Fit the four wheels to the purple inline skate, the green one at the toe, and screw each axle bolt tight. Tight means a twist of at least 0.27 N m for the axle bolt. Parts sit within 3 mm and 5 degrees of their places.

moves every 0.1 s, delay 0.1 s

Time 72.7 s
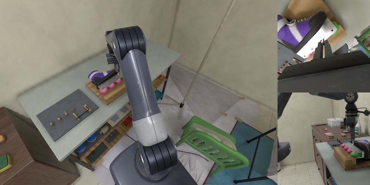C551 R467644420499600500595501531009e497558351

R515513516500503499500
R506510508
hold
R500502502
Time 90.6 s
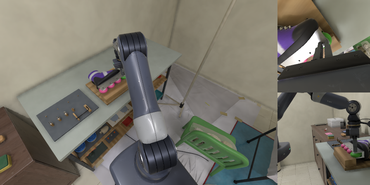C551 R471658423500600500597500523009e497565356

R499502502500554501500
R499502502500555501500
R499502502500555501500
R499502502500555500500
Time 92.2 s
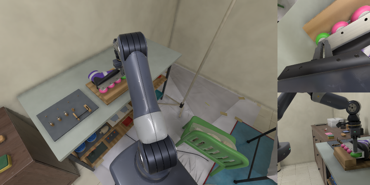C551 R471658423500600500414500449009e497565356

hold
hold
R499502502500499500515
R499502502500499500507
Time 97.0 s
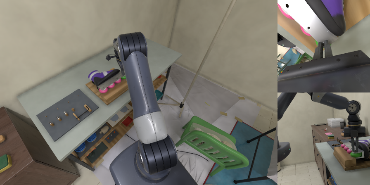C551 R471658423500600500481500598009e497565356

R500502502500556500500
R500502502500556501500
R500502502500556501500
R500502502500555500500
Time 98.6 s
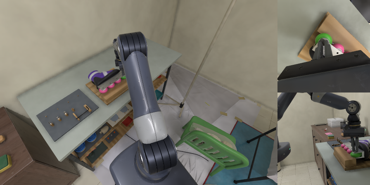C551 R471658423500600500499500400009e497565356

R499502502500556501500
R499502502500556500500
R499502502500552500500
R499502502500533500500
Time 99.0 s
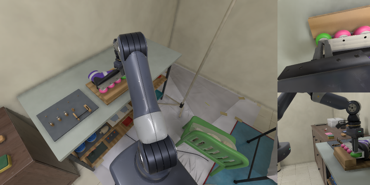C551 R471658423500600500426500433009e497565356

hold
hold
R499502502500500501500
hold
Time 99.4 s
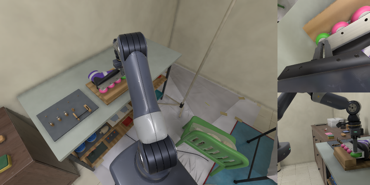C551 R471658423500600500414500448009e497565356

hold
R499502502500500500515
R499502502500500500507
hold
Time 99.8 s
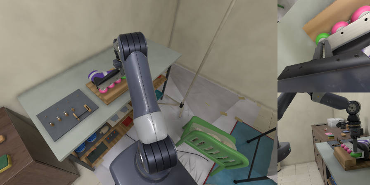C551 R471658423500600500414500449018e497565356

hold
R500502503500496500500
R500502503500476500500
R500502502499456500500
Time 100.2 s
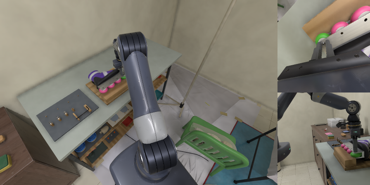C551 R471658423500600501418500443016e497565356

R500502502499446500500
R500502502500444500500
R500501502500444499500
R500501502500445499500
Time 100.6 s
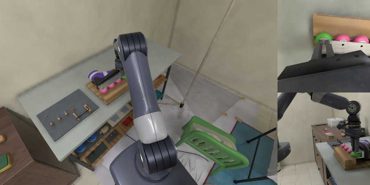C551 R471658423500600500483500401016e497565356

R499502503499444500500
R500502502499444500500
R500502502499444500500
R500501502500444500500
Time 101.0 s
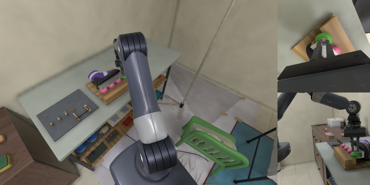C551 R471658423500600500561500421016e498565356

R500502502500444500500
R500502502500444499500
R499502503499444499500
R499502502499444499500
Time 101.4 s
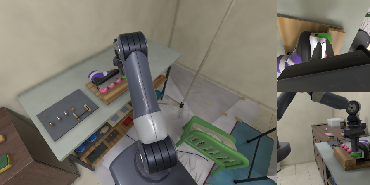C551 R471658423500600501600500493016e497565356

R500502502500445500500
R500502502500444500500
R500502502499444500500
R499502502499444499500
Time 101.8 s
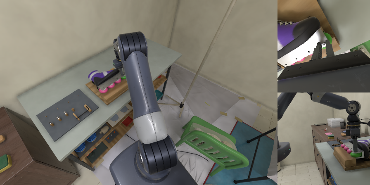C551 R471658423500600501573500569016e498565356

R500502503500444499500
R500502502500444500500
R500501502499444500500
R500501502499444499500
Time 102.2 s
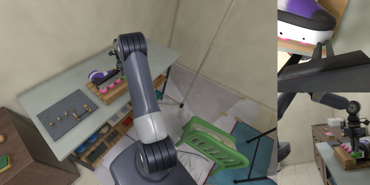C551 R471658423500600500498500600016e498565356

R500502502500444499500
R499502502500444500500
R499502502500444500500
R500502503499448500500
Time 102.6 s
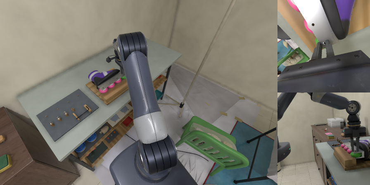C551 R471658423500600501425500566016e497565356

R500502503499467500500
R500502502500487500500
hold
R500501502500501500485
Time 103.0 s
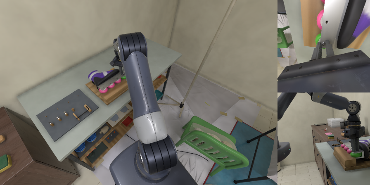C551 R471658423500600500405500531016e497565356

hold
hold
hold
R499502502500503500500
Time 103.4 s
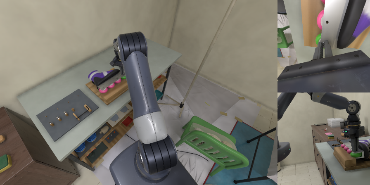C551 R471658423500600500405500532009e498565356

R499502502500523500500
R499502502500544500500
R500502502500554500500
R500502502500555501500
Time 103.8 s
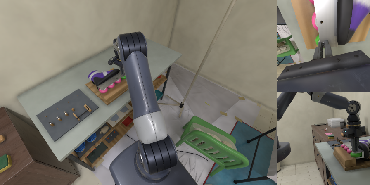C551 R471658423500600500427500569009e497565356

R500502502500556501500
R500502502500556500500
R500502502500556500500
R500502502500556501500
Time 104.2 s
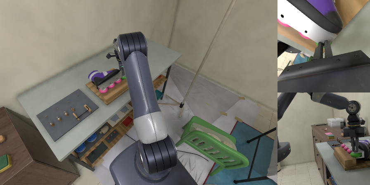C551 R471658423500600501502499600009e497565356

R500502502500555501500
R500502502500556500500
R500502502500556500500
R500502502500556501500
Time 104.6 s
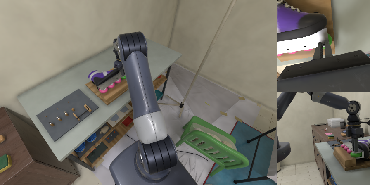C551 R471658423500600501576500565009e497565356

R499502502500555501500
R499502502500556500500
R499502502500556500500
R499502502500556501500
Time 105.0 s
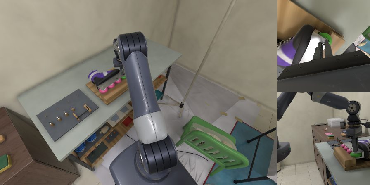C551 R471658423500600501599500488009e497565356

R499502502500556501500
R499502502500556501500
R499502502500556501500
R499502502500556501500
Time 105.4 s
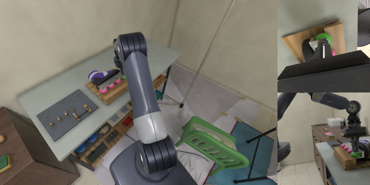C551 R471658423500600500558500418009e497565356

R499502502500556501500
R499502502500556501500
R499502502501556501500
R499502502501556500500
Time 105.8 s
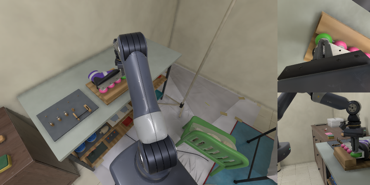C551 R471658423500600500478500402009e497565356

R499502502500556500500
R499502502500552501500
R500502502500533501500
hold
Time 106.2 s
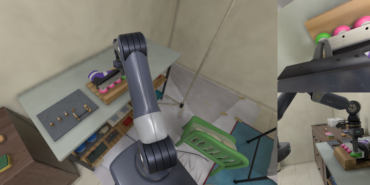C551 R471658423500600501416500445009e498565356

hold
hold
R499502502499501500514
R499502502499501500512
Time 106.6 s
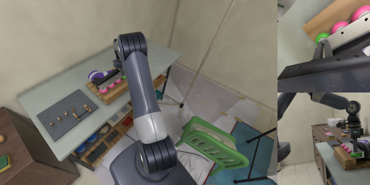C551 R471658423500600500414500449010e498565356

R500501502500500500500
R500501502
hold
hold
R498492500500499500500
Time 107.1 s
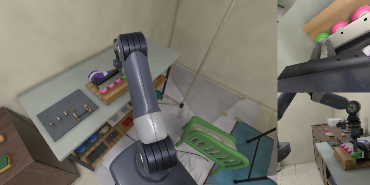C551 R471658423500600500414500449021e497565356

R494482497500496500500
R484478488500490500503
R474481479499484499500
R468487474499482499500
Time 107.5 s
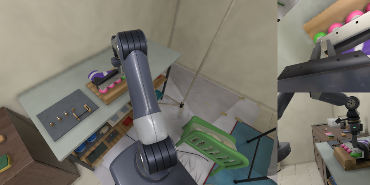C551 R466650419500600501420500440021e495559350

R466494472499482500500
R466499471500481500503
R465501471500481500496
R465502470499481500500
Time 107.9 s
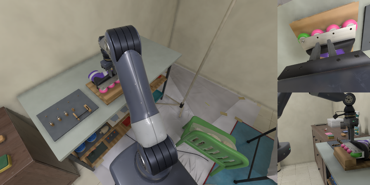C551 R452647406500600501440501420023e489553342

R466502471499482501500
R466502471499482501500
R465502470500481500500
R465502471500481500500
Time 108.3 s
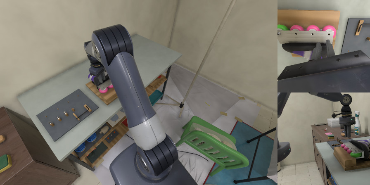C551 R437647392500600500464500407018e483551335

R465504471499481500500
R466507471499482500500
R466510471500482500500
R466512471500481500500
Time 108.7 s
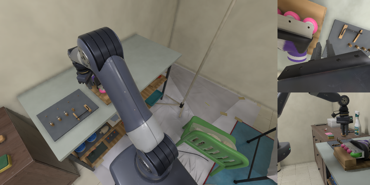C551 R422649378500600501491501400018e476551330

R467514472499481500500
R467514472499481500500
R466514472499481501500
R467514472500482501500
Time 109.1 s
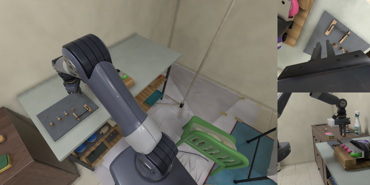C551 R407654365500600501520500402018e467554325

R468514472500482500500
R467515471499481500500
R469516474499483500500
R478518481500487500500
